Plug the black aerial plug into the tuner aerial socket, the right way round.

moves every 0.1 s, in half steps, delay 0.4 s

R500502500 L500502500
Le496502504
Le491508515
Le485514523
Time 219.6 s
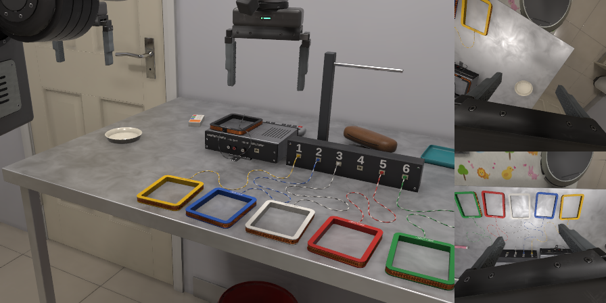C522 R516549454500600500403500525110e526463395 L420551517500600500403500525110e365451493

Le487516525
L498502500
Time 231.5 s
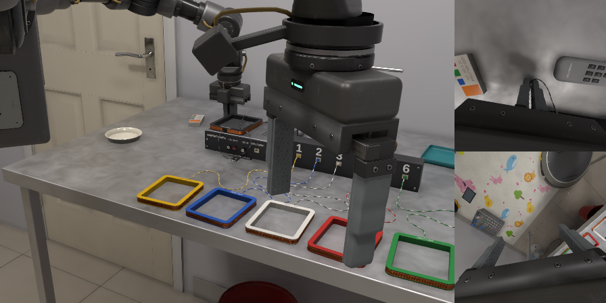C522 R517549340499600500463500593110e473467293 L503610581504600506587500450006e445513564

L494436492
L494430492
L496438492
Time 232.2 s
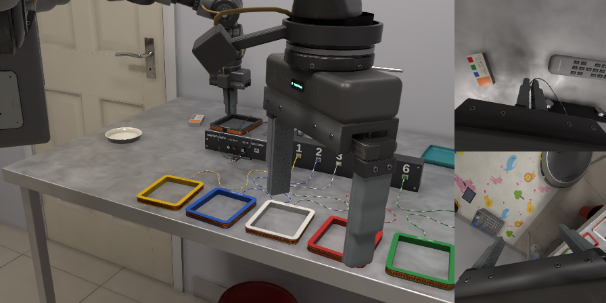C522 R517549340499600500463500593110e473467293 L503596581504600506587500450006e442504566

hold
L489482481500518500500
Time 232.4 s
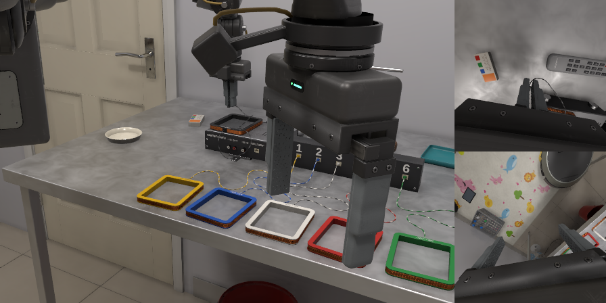C522 R517549340499600500463500593110e473467293 L503593581504600506587500450006e442503566

L484462467498540502500
L477446449498562502500
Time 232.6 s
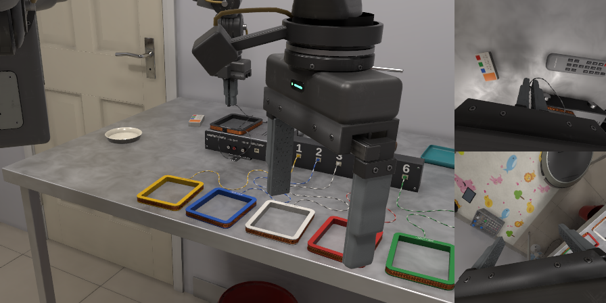C522 R517549340499600500463500593110e473467293 L503593581504600506587500450006e442503566

L470446434498574502500
L463456418498580502500
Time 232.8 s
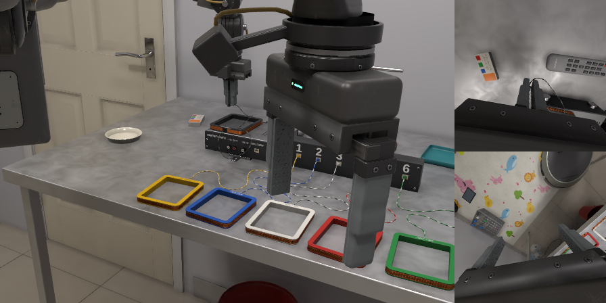C522 R517549340499600500463500593110e473467293 L503593581504600506586500449006e442502566

L460474408498582502500e477476509
L456488398498584504500
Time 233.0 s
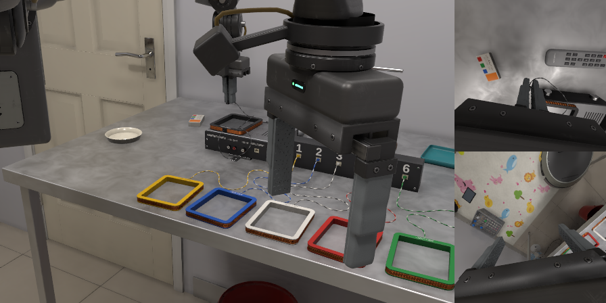C522 R517549340499600500463500593110e473467293 L502588578504600505577500436006e439498567

L454498395498582504500
L453502391498584504500
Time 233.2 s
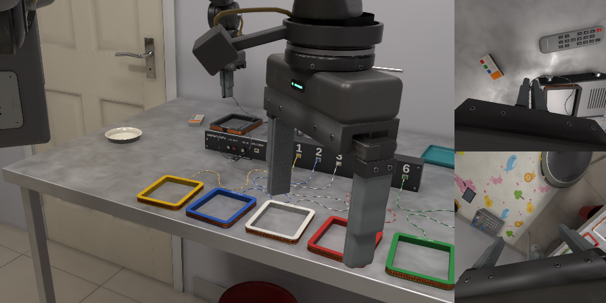C522 R517549340499600500463500593110e473467293 L499583572505600504557500418006e435494569

L453504391498584504500
L453504389498584504500
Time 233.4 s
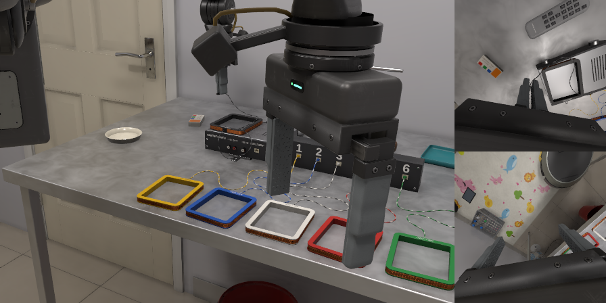C522 R517549340499600500463500593110e473467293 L495580563506600502531500405006e433490569

L453504389500582502500
L453504389500582502500e515500491
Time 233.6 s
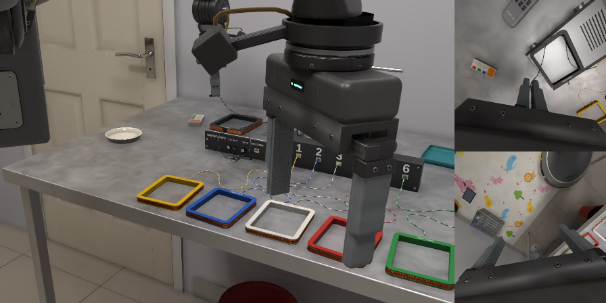C522 R517549340499600500463500593110e473467293 L490580553505600501503501400006e433489569

L451504389500584502500e523496483
L451504389500584504500
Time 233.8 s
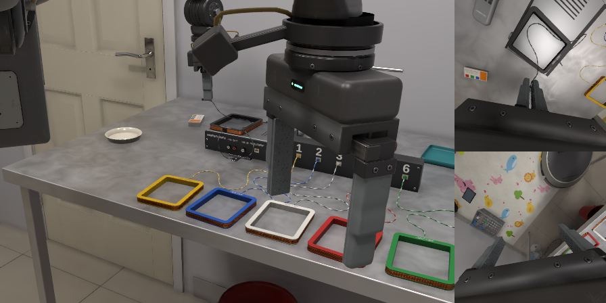C522 R517549340499600500463500593110e473467293 L486580543504600499475500403006e435489568

L453506391500582502500
L462506396500582502500
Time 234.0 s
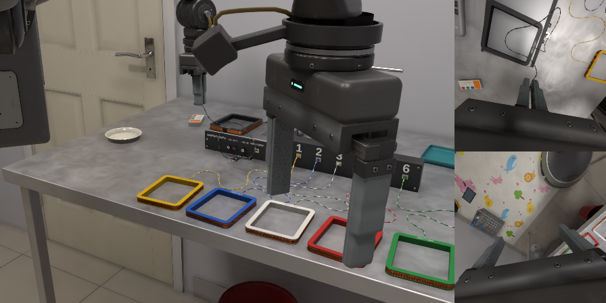C522 R517549340499600500463500593110e473467293 L481581533503600499448501414006e438488566

L474508405502582502500
L500516426502582502500
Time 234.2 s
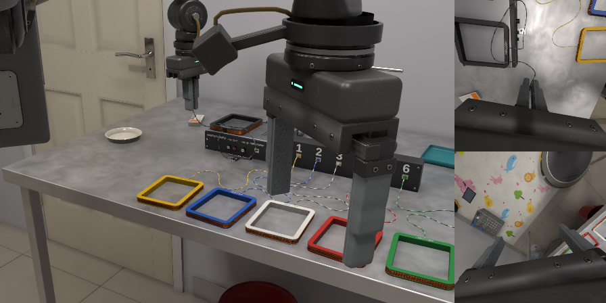C522 R517549340499600500463500593110e473467293 L476581522502600498426501433006e443486562

L531524448502580500500e525522480
L567530482500570500500
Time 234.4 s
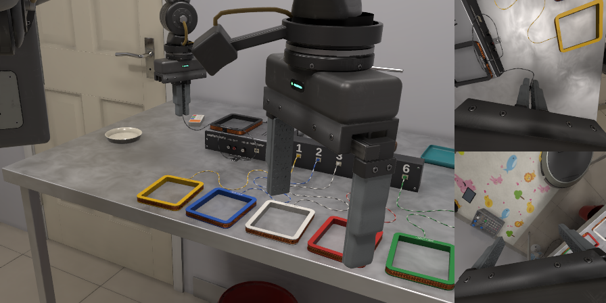C522 R517549340499600500463500593110e473467293 L472581512501600498410500457006e449486556

L589534511500556500500
L590532527500542500500
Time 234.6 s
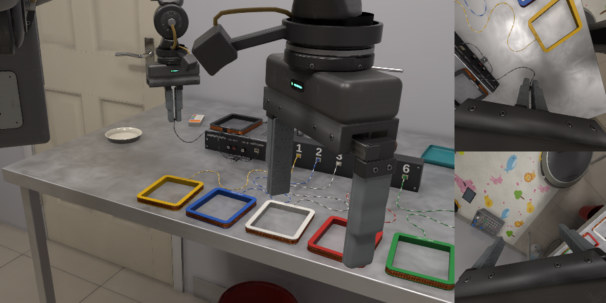C522 R517549340499600500463500593110e473467293 L470582503500600499401500484006e456486550

L584528529502534498500
L570522526502526498500
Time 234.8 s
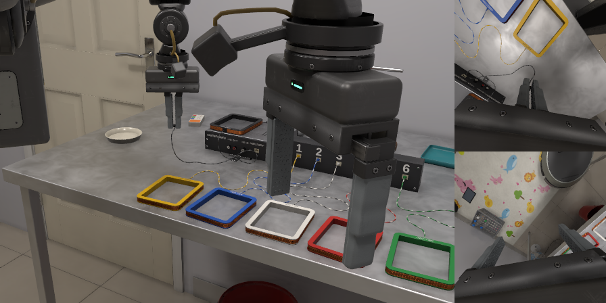C522 R517549340499600500463500593110e473467293 L474585499500600500401500511006e460488546

L555518521502520498500
L541514514500516498500
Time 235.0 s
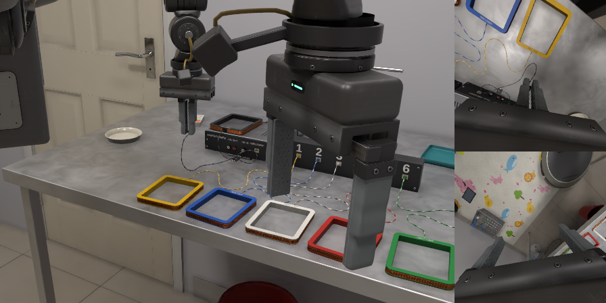C522 R517549339499600500463500593110e473467293 L483588501499600499404499529006e461491545

L530508506500512498500
L516504501
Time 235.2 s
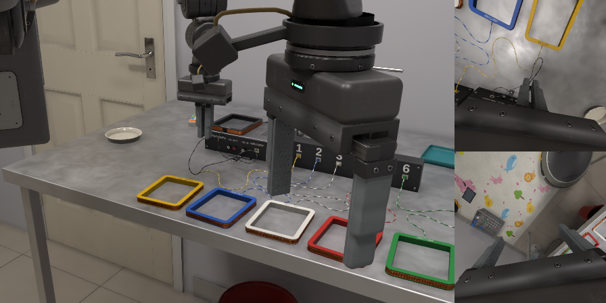C522 R517549340499600500463500593110e473467293 L492591504499600500408499539006e462493544

hold
L498502498
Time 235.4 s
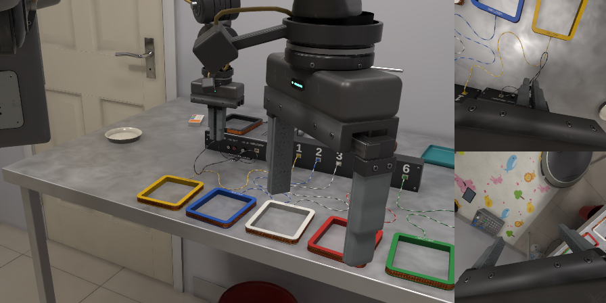C522 R517549340499600500463500593110e473467293 L497593507499600500411499545006e463494543

hold
hold
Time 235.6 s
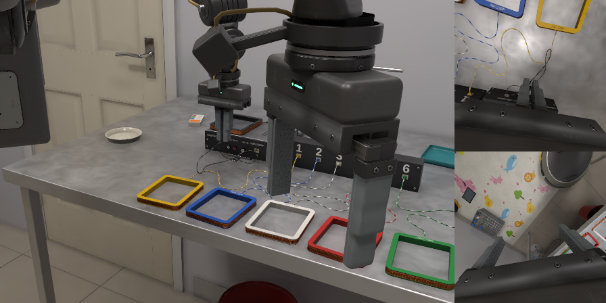C522 R517549340499600500463500593110e473467293 L500593507500600500413500549006e464494543

hold
hold
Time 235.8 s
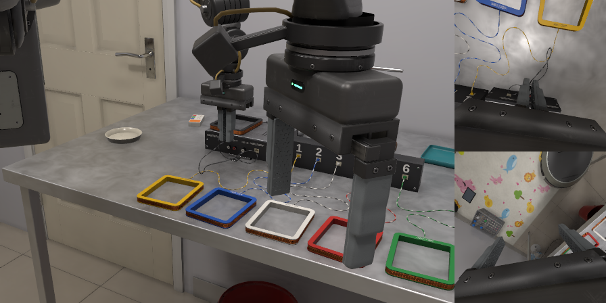C522 R517549340499600500463500593110e473467293 L500593507500600500413500549006e463494543

L498500492
hold
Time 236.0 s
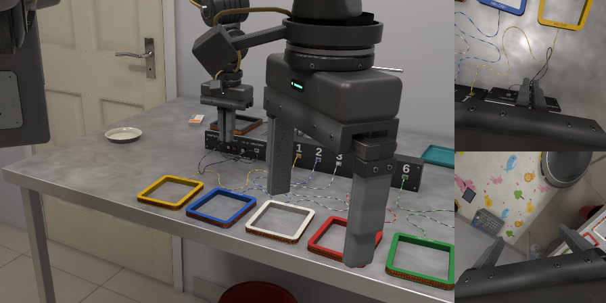C522 R517549340499600500463500593110e473467293 L500593507500600500413500549006e463494543

L498502492
hold
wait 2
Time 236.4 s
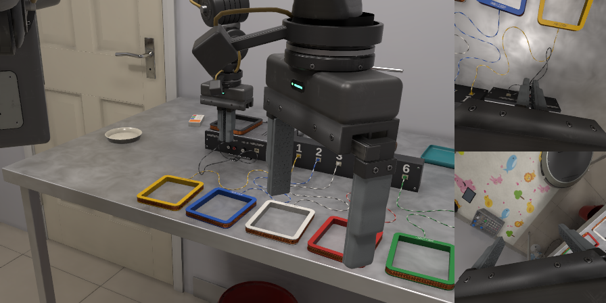C522 R517549340499600500463500593110e473467293 L500593507500600500413500549006e464494543

L512510497
L524520501
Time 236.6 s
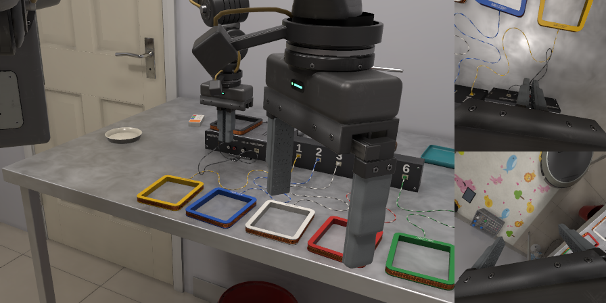C522 R517549340499600500463500593110e473467293 L500594507500600500413500549006e464495542

L536530502
L542534503
R499500490 L544532501
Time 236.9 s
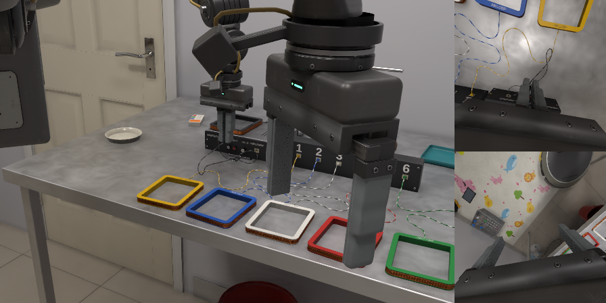C522 R517549340499600500463500593110e473467293 L500594507500600500413500549006e464495542

L536528504
L528522506
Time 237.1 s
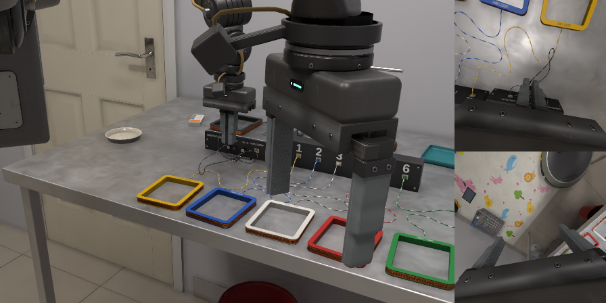C522 R517549340499600500463500593110e473467293 L503596507500600500413500549006e466497540

L523516509
L517508509
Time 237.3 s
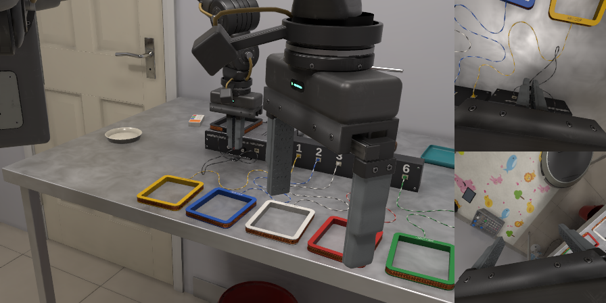C522 R517549340499600500463500593110e473467293 L507600508499600500413500549006e468500538

L510502507
L502500504
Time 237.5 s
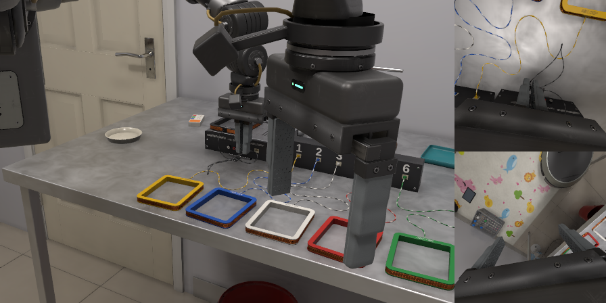C522 R517549340499600500463500593110e473467293 L511602509500600500413500549006e469502536

hold
hold
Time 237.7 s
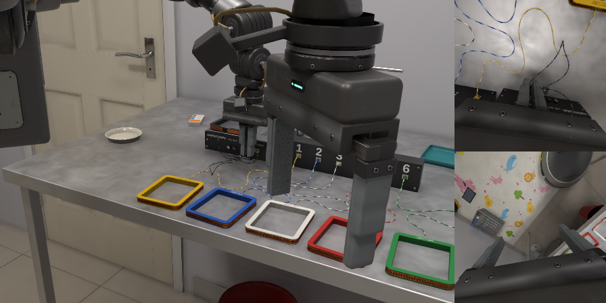C522 R517549340499600500463500593110e473467293 L513604510500600500413500549006e469503536

hold
L504500498
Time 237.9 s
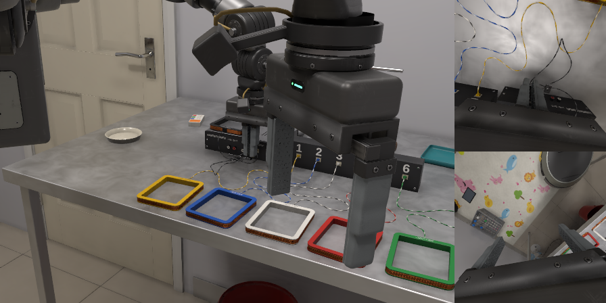C522 R517549340499600500463500593110e473467293 L514604511500600500413500549006e469503536

L506502500
L504502500
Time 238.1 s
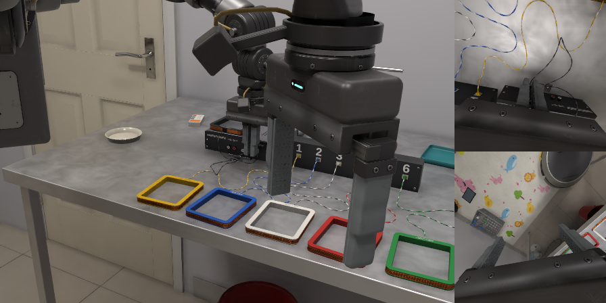C522 R517549340499600500463500593110e473467293 L514604511500600500413500549006e469503536

hold
hold
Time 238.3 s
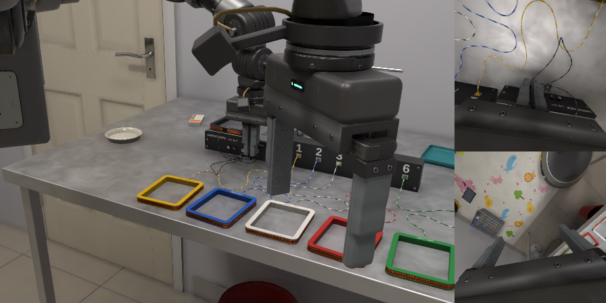C522 R517549340499600500463500593110e473467293 L515604511500600500413500549006e469503536

hold
hold
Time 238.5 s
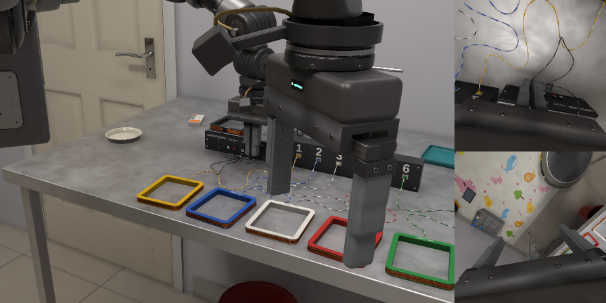C522 R517549340499600500463500593110e473467293 L515604512500600500413500549006e469503535

L500500500
L502500504
L502500506
L502500504
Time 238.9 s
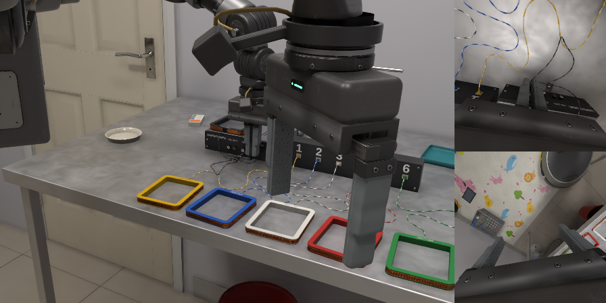C522 R517549340499600500463500593110e473467293 L515604512500600500413500549006e469503535

L502500504
L502500504
